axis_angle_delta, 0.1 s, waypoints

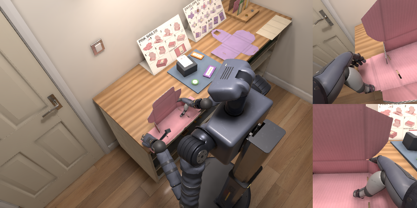R 456 -73 841, 29 58 -76, 95 -30 13, 84, tips 19 -3 124, 21 96 125, 4 97 125, -13 97 122, -28 96 106. L 394 215 868, 11 -24 -96, -98 -16 -7, 76, tips 15 -2 125, 22 -93 125, 4 -92 125, -12 -92 121, -27 -90 109. Base. Camera -182 535 2184, 48 -33 -82, -68 -73 -11

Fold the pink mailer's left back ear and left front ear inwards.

right position: -0.2 -0.4 -1.5; rotation: -0.70 0.37 -0.61 0.8; gripper: 6.9; thumb: -1.5 0.6 0.0; index: 0.0 -0.1 0.0; middle: 0.0 0.0 0.0; ring: -0.5 -0.6 0.1; little: 0.0 0.1 0.0
left position: -3.4 -0.5 -0.8; rotation: 0.02 -0.27 0.96 3.6; gripper: 7.5; thumb: 0.0 0.0 0.0; index: 0.0 -0.1 0.0; middle: 0.0 0.0 0.0; ring: 0.0 0.0 0.0; little: -0.1 -0.3 -0.2
base: -0.1 0.0 0.0
